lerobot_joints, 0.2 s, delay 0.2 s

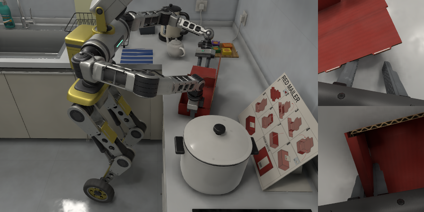R joints 95 20 -115 81 -76 61 -124, 495 -57 18, 0 14 -99, 0 99 14, 9. L joints 73 61 -85 70 -58 75 -125, 485 329 36, 0 -58 -81, -82 46 -33, 45. Torso joints 357. Base. Camera 573 -1060 896, -18 74 -64, 97 26 2
{"right_j1.pos": 95.4, "right_j2.pos": 19.5, "right_j3.pos": -115.0, "right_j4.pos": 80.7, "right_j5.pos": -76.0, "right_j6.pos": 61.0, "right_j7.pos": -123.8, "right_grip.pos": 8, "left_j1.pos": 73.1, "left_j2.pos": 61.5, "left_j3.pos": -84.7, "left_j4.pos": 70.3, "left_j5.pos": -57.9, "left_j6.pos": 75.3, "left_j7.pos": -124.6, "left_grip.pos": 41, "t1.pos": 356.9, "forward.pos": 0.0, "left.pos": 0.0, "turn_left.pos": 0.0}

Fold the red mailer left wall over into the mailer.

{"right_j1.pos": 96.1, "right_j2.pos": 15.1, "right_j3.pos": -117.2, "right_j4.pos": 78.1, "right_j5.pos": -76.3, "right_j6.pos": 63.9, "right_j7.pos": -121.9, "right_grip.pos": 6, "left_j1.pos": 72.2, "left_j2.pos": 60.7, "left_j3.pos": -83.1, "left_j4.pos": 73.2, "left_j5.pos": -56.7, "left_j6.pos": 73.9, "left_j7.pos": -136.3, "left_grip.pos": 41, "t1.pos": 360.7, "forward.pos": 0.1, "left.pos": 0.1, "turn_left.pos": 0.0}
